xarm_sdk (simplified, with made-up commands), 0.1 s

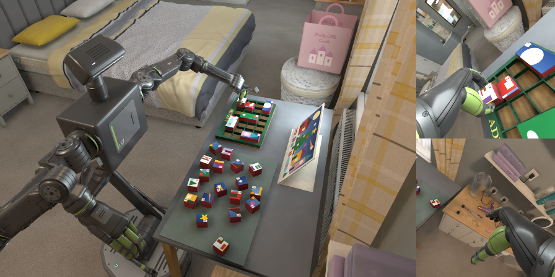R 351 -408 1177, 0 -1 -100, 100 0 0, 96, tips 15 -12 123, 21 106 124, 4 106 125, -13 107 122, -28 104 102. L 347 726 839, -10 8 -99, -3 -100 -7, 41, tips 15 -19 124, 24 -75 125, 6 -74 125, -10 -43 56, -22 -42 51. Base. Camera 739 -706 1909, -29 67 -68, 93 36 -4
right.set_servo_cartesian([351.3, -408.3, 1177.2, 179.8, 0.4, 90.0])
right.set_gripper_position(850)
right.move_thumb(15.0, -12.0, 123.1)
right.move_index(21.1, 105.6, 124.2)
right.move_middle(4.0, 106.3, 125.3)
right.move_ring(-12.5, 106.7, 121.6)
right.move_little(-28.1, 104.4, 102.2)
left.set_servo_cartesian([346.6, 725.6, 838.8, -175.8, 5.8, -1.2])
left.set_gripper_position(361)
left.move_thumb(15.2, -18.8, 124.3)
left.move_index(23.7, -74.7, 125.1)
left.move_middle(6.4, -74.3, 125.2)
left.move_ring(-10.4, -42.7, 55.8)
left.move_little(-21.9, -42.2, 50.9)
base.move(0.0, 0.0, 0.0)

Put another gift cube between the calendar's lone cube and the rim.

right.set_servo_cartesian([351.1, -408.4, 1177.2, 179.8, 0.3, 90.0])
right.move_thumb(14.9, -12.0, 123.1)
left.set_servo_cartesian([348.7, 723.7, 833.0, -175.8, 5.7, -1.2])
left.set_gripper_position(232)
left.move_thumb(15.9, -32.0, 121.4)
left.move_index(23.4, -67.2, 124.0)
left.move_middle(6.2, -67.7, 123.7)
left.move_ring(-10.6, -43.0, 55.5)
left.move_little(-21.1, -41.3, 51.4)
base.move(0.0, 0.2, 0.0)
